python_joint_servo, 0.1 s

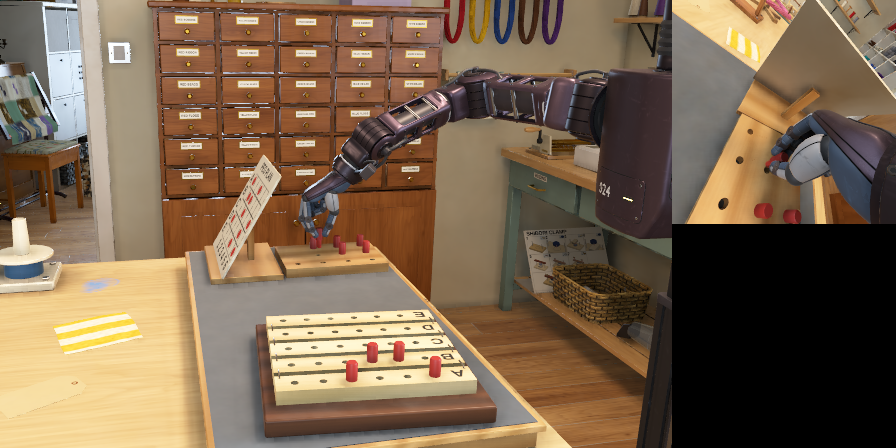R joints 98 77 -114 105 -124 48 -124, 497 -376 105, 0 0 -100, 98 -21 0, 6, tips 13 28 104, 20 45 105, 5 48 105, -9 34 47, -18 34 43. Torso joints 727. Base. Camera 683 906 480, -16 -95 -27, -99 16 2
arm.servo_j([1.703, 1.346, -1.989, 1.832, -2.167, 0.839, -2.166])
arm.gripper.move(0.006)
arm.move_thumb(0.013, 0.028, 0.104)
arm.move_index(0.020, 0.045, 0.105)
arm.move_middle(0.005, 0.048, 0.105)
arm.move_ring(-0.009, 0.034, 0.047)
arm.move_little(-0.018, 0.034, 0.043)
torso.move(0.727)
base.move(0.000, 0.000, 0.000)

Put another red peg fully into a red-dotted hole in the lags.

arm.servo_j([1.740, 1.285, -1.942, 1.914, -2.125, 0.918, -2.183])
arm.gripper.move(0.000)
arm.move_thumb(0.014, 0.038, 0.101)
arm.move_index(0.019, 0.041, 0.103)
arm.move_middle(0.004, 0.043, 0.103)
arm.move_ring(-0.009, 0.035, 0.047)
